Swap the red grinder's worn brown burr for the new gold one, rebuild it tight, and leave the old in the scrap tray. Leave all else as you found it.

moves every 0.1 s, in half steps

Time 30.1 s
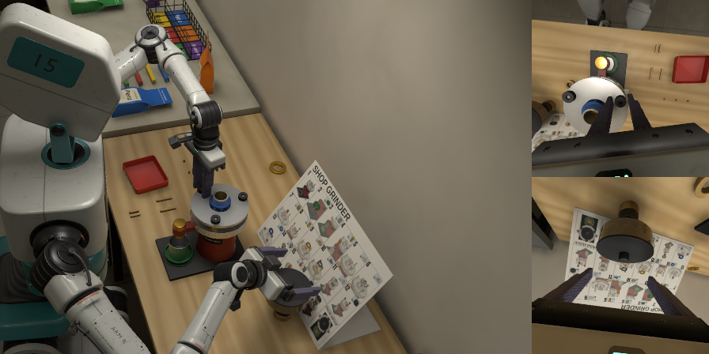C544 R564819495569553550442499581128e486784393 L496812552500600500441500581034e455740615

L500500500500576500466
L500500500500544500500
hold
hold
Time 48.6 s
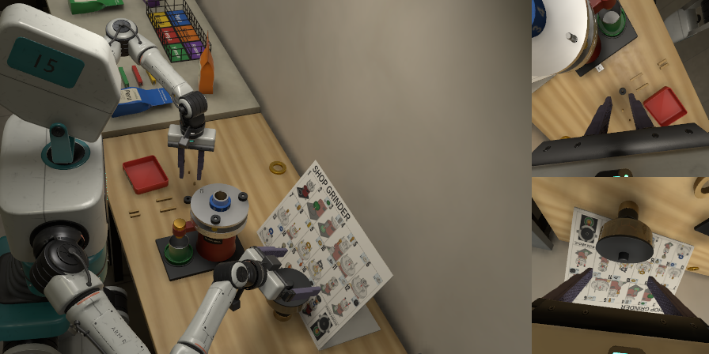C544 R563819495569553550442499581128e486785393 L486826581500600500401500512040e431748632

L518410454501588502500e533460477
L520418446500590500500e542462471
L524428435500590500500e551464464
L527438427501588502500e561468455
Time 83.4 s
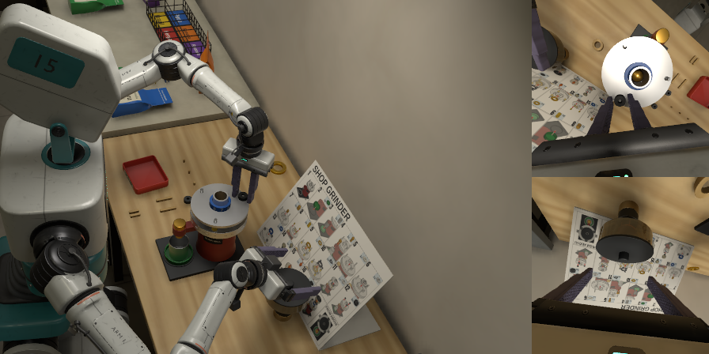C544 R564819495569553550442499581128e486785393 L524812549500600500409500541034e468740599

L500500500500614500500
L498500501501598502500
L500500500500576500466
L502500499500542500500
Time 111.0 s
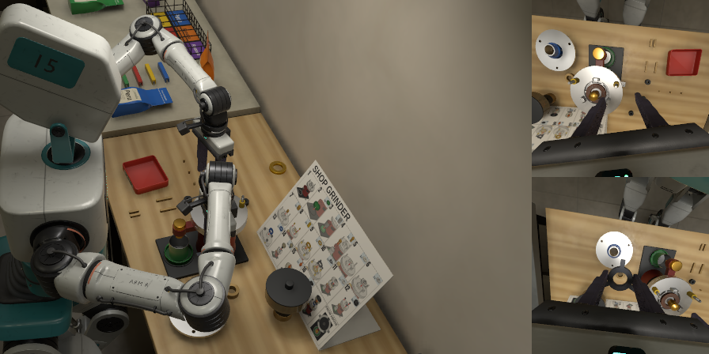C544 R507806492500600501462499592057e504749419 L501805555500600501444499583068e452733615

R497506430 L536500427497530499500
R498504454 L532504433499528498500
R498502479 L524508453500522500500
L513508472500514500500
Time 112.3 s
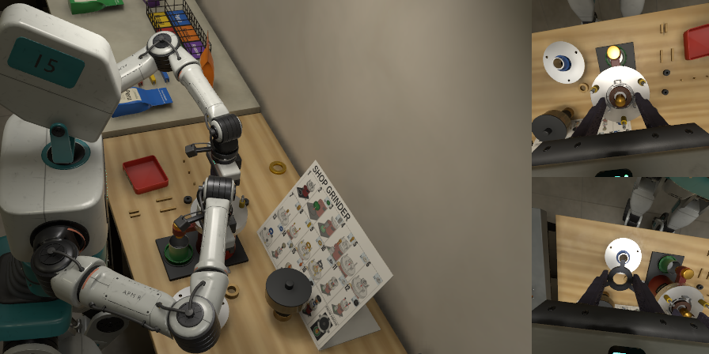C544 R506807483500600500462500592057e500751409 L508814542500600500462500592068e465736603

L500542500
L500532500
L500516500
hold
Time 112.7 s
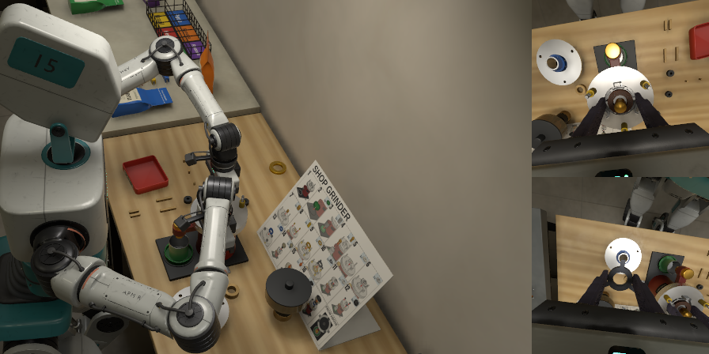C544 R506807483500600500462500592057e500751409 L508820542500600500462500592068e466739603

L500500500
L500500500500500500460
L500500500500500500460
L500500500500500500460
hold
L500500500500500500460
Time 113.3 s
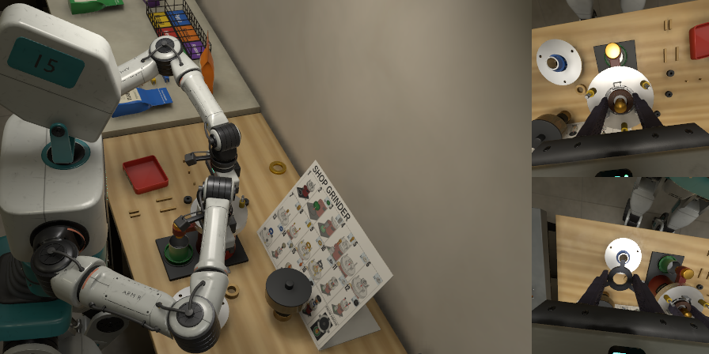C544 R506807483500600500462500592057e500751409 L508820542500600500462500592057e466739603

L500500500500500500490
L500488500500500500490
L500468500500500500490
L500448500
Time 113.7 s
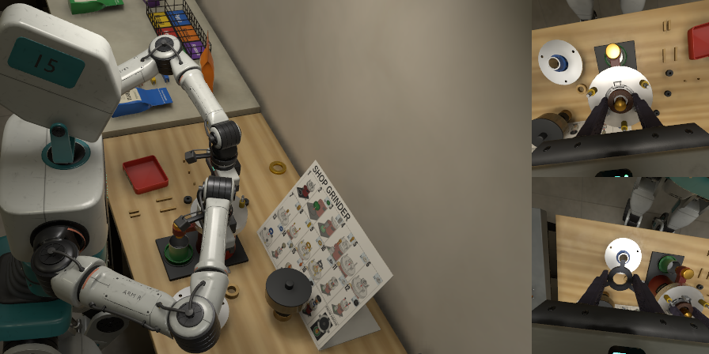C544 R506807483500600500462500592057e500751409 L508817542500600500462500592057e465738603

L500434500
L495430504e485466501
L485440516e478470510
L473460531e467482529
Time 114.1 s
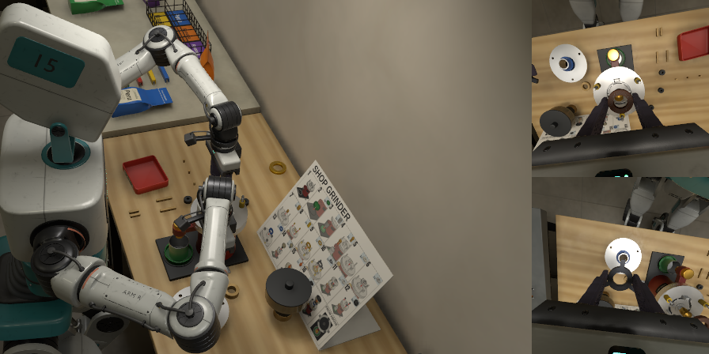C544 R506807483500600500462500592057e500751409 L507804543500600500462500592057e462732604

L457484550e456496548
R500498500 L445502565e445506560
L436518571e437516566
L435530572e434526565
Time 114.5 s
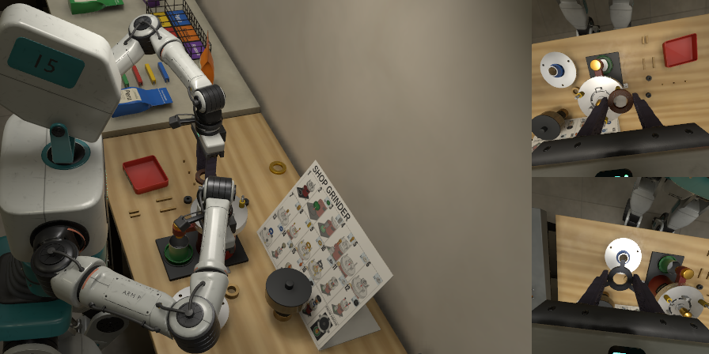C544 R506807483500600500462500592057e500751409 L497802554501600500462500592057e450733617

L436538571e429530561
L439542572
L440544569
L439546567
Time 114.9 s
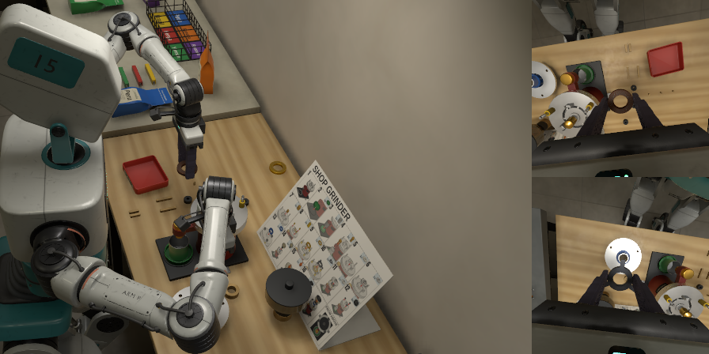C544 R506807483500600500462500592057e500751409 L483810570501600500462501592057e433741630

L439546567
L439548567
L441550566
L443552565
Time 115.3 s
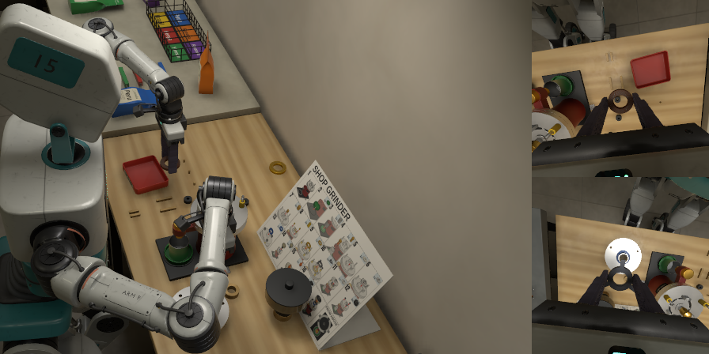C544 R506807483500600500462500592057e500751409 L468823587500600500462501592057e412753637

L443554565
L445556565
L446560562
L450562557
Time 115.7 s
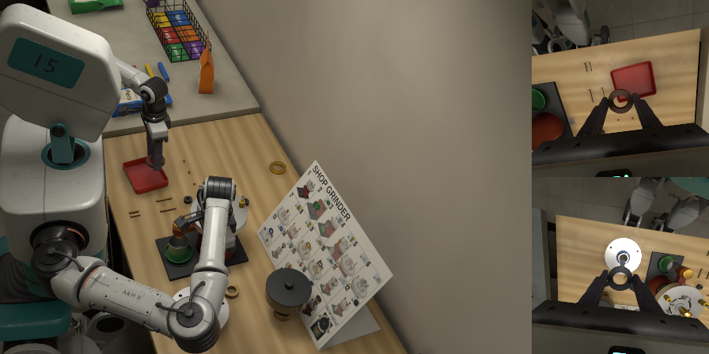C544 R506807483500600500462500592057e500751409 L456836601500600499462501592057e389764636

L457564550e432528479
L468558535e455520484
L483544519
L493526508
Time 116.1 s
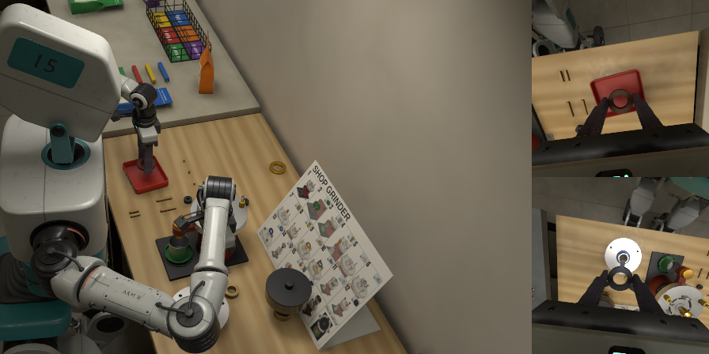C544 R506807483500600500462500592057e500751409 L448848609500600500462500592057e378768633

L499510503
hold
hold
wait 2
L499512498
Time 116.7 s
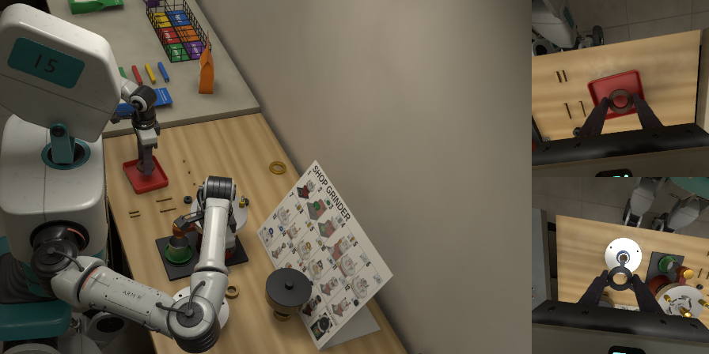C544 R506807483500600500462500592057e500751409 L448850610500600500462500592057e378768633

L498524496
L498532496
L499532498e517486507
L500528500
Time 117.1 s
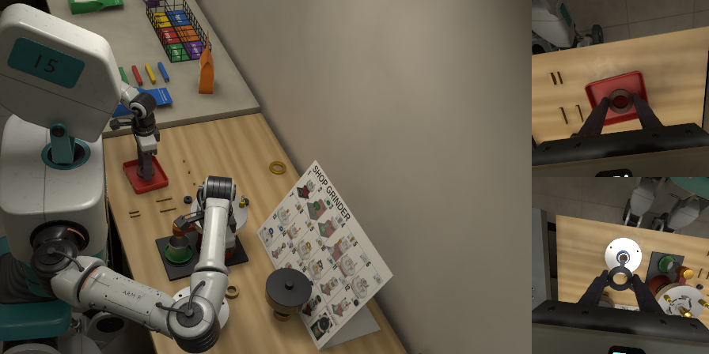C544 R506807483500600500462500592057e500751409 L448856609500600500462500592057e381766634

L500520500500500500511
L500510500
L500504500
hold
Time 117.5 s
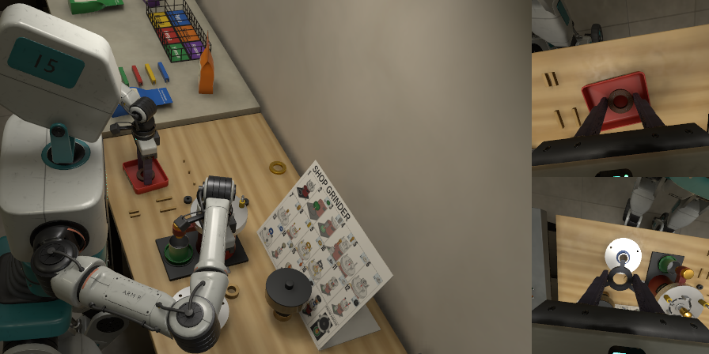C544 R506807483500600500462500592057e500751409 L448859609500600500462500592068e383765635

L500500500
hold
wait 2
L500480500
L503460501500500500504
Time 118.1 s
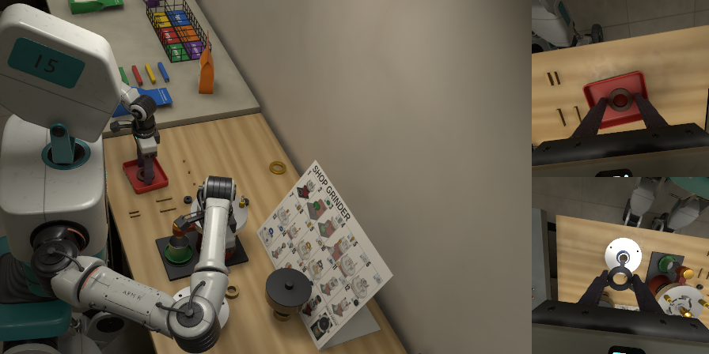C544 R506807483500600500462500592057e500751409 L448856609500600500462500592068e382765634

L510456502501500497500
L525462506
L554470511502500495500
L581478516505500491500
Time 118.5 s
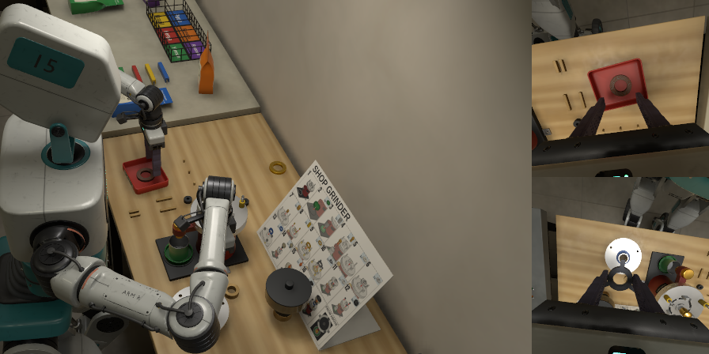C544 R506807483500600500462500592057e500751409 L457849611504600501462500592072e384765635

L594486519506500488500
L599492521506500488500
L602496522504500489500
L603498521503500488500
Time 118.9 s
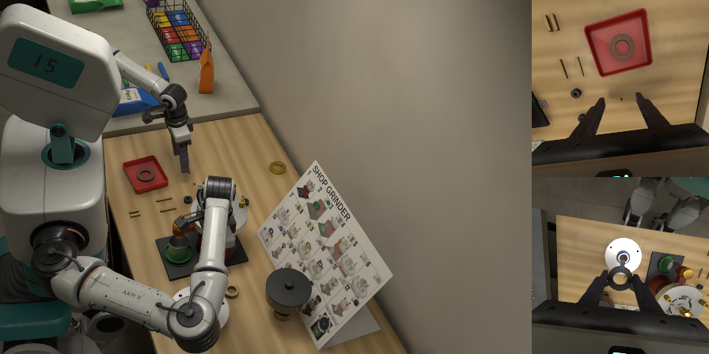C544 R506807483500600500462500592057e500751409 L476847615510599505462500592072e401762638

L603502521505500487500e574486497
L602504522506500488500e575484495
L602504522506500488500e573490491
L602504522505500487500e567494487
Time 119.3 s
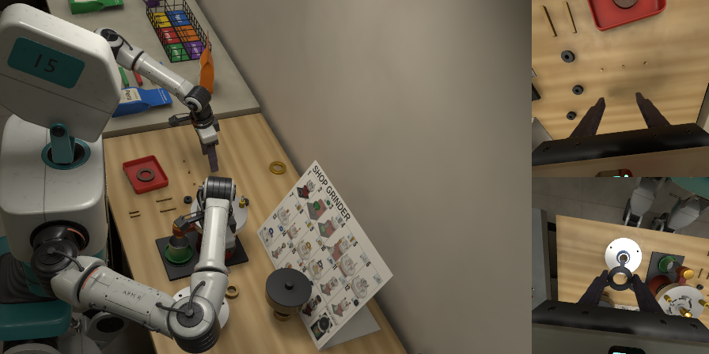C544 R506807483500600500462500592057e500751409 L502848620520598508462500592072e418759637

L602504522505502487500
L602504522507502488500
L602506522507500488500
L602508522505500487500
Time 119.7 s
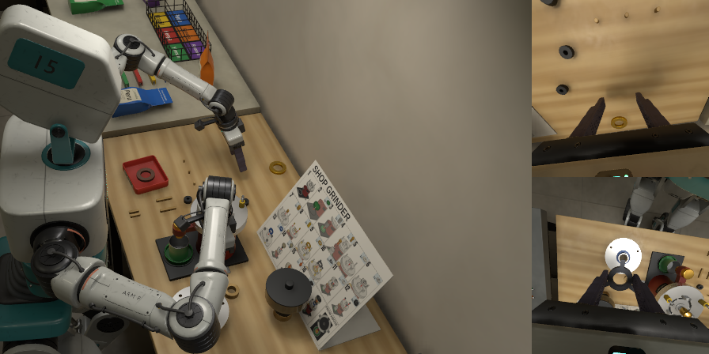C544 R506807483500600500462500592057e500752409 L525849625528595512462500593072e434760632

L602508522505500487500
L600510523506500488500
L597508522506500488500
L587508520506500488500
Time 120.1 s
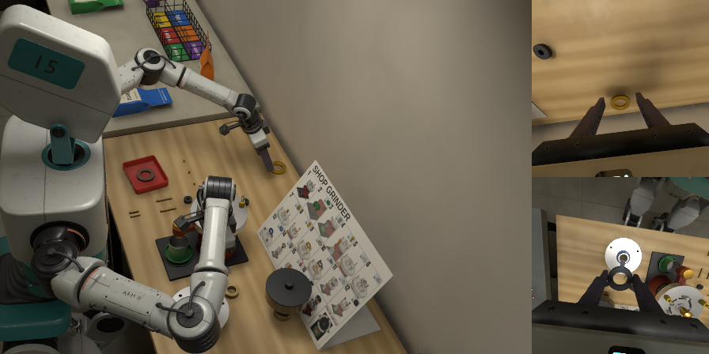C544 R506807483500600500462500592057e500752409 L544851629535593514462500593072e450764624

L565506515505500491500
L540504509
L519502507501500497500
L504502503501500497500
